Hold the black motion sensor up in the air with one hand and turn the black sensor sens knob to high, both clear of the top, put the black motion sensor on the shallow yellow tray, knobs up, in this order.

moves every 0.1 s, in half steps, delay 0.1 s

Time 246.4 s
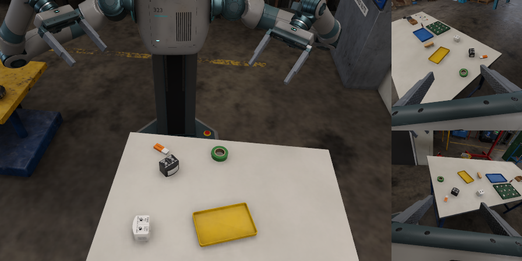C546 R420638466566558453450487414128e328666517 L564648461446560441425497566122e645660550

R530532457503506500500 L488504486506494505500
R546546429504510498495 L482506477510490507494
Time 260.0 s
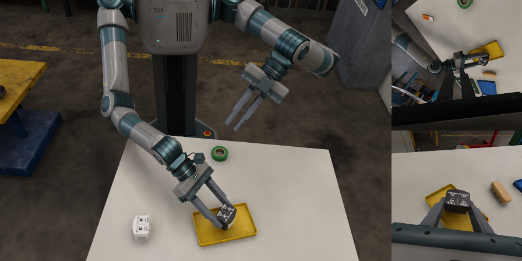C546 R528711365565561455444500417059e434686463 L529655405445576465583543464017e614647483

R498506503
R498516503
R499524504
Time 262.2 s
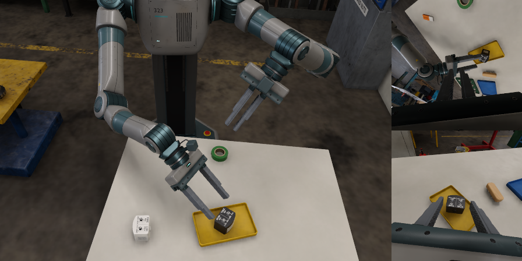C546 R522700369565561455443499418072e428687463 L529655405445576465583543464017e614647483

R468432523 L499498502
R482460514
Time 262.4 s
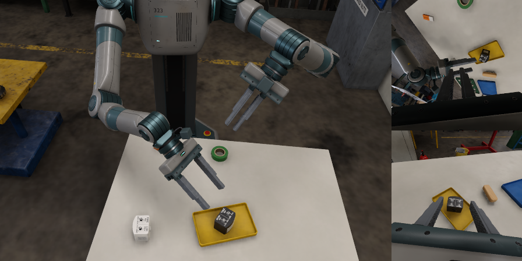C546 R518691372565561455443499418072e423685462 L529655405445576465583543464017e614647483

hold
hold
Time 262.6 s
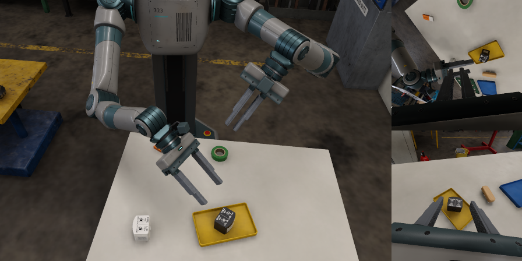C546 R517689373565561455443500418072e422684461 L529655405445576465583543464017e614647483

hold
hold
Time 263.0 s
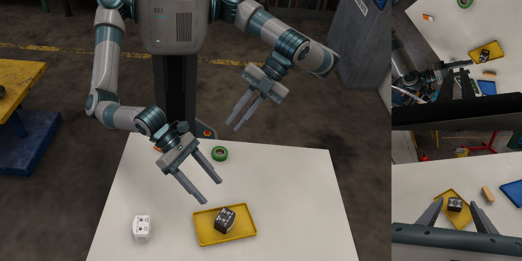C546 R517689373565561455444500417072e422684461 L529655405445576465583543464017e614647483

hold
hold
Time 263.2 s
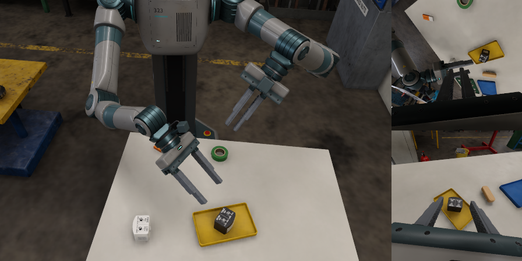C546 R517689373565561455444500417072e422684461 L529655405445576465583543464017e614647483

hold
R498498503
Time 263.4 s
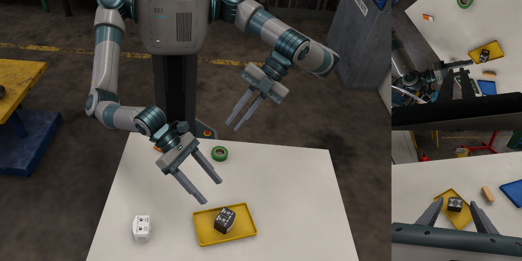C546 R517689373565561455444500417072e422684461 L529655405445576465583543464017e614647483

done
